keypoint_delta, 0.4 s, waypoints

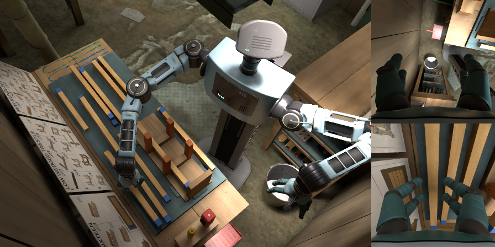R -169 1311 434, 0 100 0, 78 0 62, 38, tips 19 -27 131, 19 27 131, -19 27 131, -19 -27 131. L 410 1042 301, 0 100 0, -75 0 66, 112, tips 19 66 131, 19 -66 131, -19 -66 131, -19 66 131. Base. Camera 1414, 4 87 50, 100 -5 0

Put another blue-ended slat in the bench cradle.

R500531500496500497503500503t500500500i500501500m500501500r500500500 L500500500i500500500m500500500r500500500 B500500500
